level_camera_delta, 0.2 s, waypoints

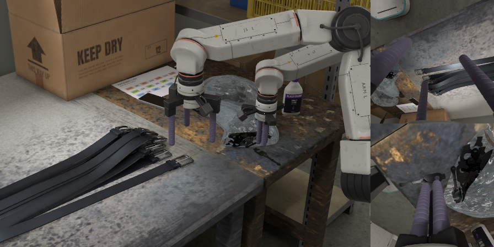R 279 991 1658, 0 100 1, -94 0 33, 10. L 30 778 1334, 2 100 1, -78 2 -62, 107. Camera 1035, 1 49 87, 100 -2 0

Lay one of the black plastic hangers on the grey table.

R500517502500500500499 L489508519502500497474
